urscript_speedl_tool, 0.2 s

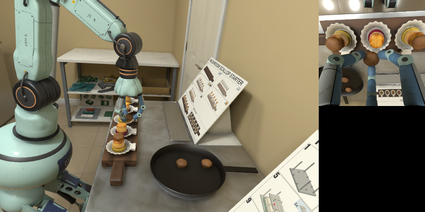R -89 353 667, 0 100 0, 47 0 88, 30, tips 0 -24 146, 19 11 146, -20 11 146. Base. Camera 466, 3 42 91, 100 -7 0

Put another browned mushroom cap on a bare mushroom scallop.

speedl(in_tool([0.058, -0.009, 0.013, 0.00, 0.00, 0.00]), a=5)
rq_move(227)
set_thumb([0.000, 0.000, 0.000])
set_index([0.000, 0.000, 0.000])
set_middle([0.000, 0.000, 0.000])
set_base([0.000, 0.000, 0.00])
